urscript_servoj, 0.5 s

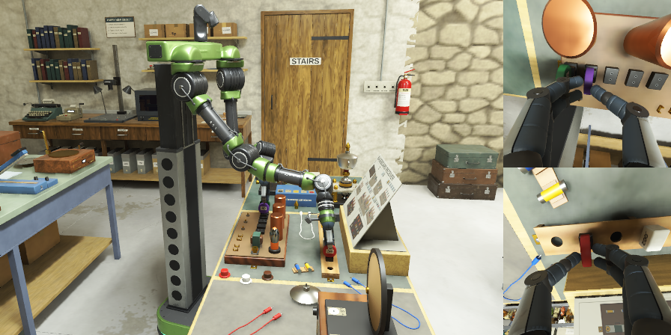R joints 4 35 48 -39 -68 -93, 707 -320 83, 13 3 -99, -22 98 0, 17, tips 0 -18 145, 12 16 146, -12 17 146. L joints -42 -2 111 20 -81 145, 361 -65 140, -2 10 -99, 20 -97 -10, 10, tips 0 13 143, 12 -14 146, -12 -14 146. Torso joints 729. Base. Camera 878 -1681 801, -32 90 -29, 94 34 -1
servoj([0.0628, 0.6096, 0.8392, -0.6843, -1.1931, -1.6259]) # right
rq_move(221) # right
set_thumb([0.000, -0.018, 0.145]) # right
set_index([0.012, 0.016, 0.146]) # right
set_middle([-0.012, 0.017, 0.146]) # right
servoj([-0.7269, -0.0407, 1.9403, 0.3453, -1.4068, 2.5304]) # left
rq_move(234) # left
set_thumb([0.000, 0.013, 0.143]) # left
set_index([0.012, -0.014, 0.146]) # left
set_middle([-0.012, -0.014, 0.146]) # left
set_torso([0.729])
set_base([0.000, 0.000, 0.0000])

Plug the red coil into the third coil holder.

servoj([0.0626, 0.6103, 0.8356, -0.6853, -1.1903, -1.6236]) # right
rq_move(235) # right
set_thumb([0.000, -0.013, 0.144]) # right
set_index([0.012, 0.012, 0.147]) # right
set_middle([-0.012, 0.011, 0.146]) # right
servoj([-0.5450, 0.2334, 1.7863, 0.3497, -1.5682, 2.3815]) # left
rq_move(178) # left
set_thumb([0.000, 0.028, 0.145]) # left
set_index([0.012, -0.028, 0.147]) # left
set_middle([-0.012, -0.027, 0.146]) # left
set_base([0.000, 0.000, -0.0001])
